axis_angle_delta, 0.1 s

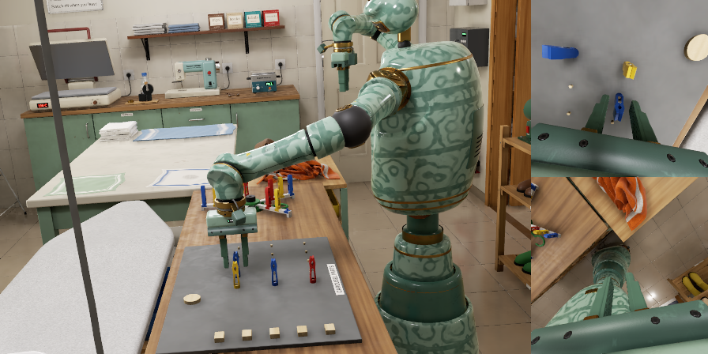R 299 -159 329, 0 0 -100, 0 -100 0, 21. L 281 692 49, -1 1 -100, 89 47 -1, 33. Base. Camera -371 1798 598, 44 -86 -27, -90 -44 -7

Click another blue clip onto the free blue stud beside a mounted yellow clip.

right position: 0.0 0.0 0.0
left position: 0.0 0.0 0.0; gripper: 0.0
base: 0.0 0.0 0.0
